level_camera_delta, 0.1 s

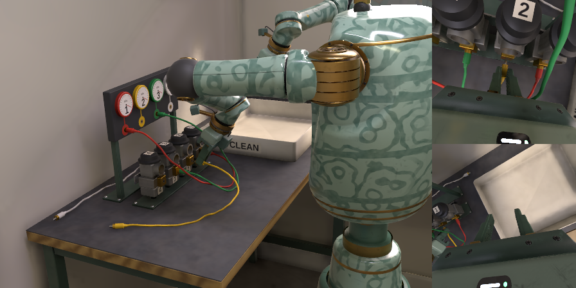R 133 390 1640, -36 88 31, 66 0 75, 45. L -64 557 1397, -45 86 22, 45 0 89, 11. Camera 628, -1 34 94, 100 4 0

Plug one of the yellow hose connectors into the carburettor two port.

R500500500 L495501502500500500489
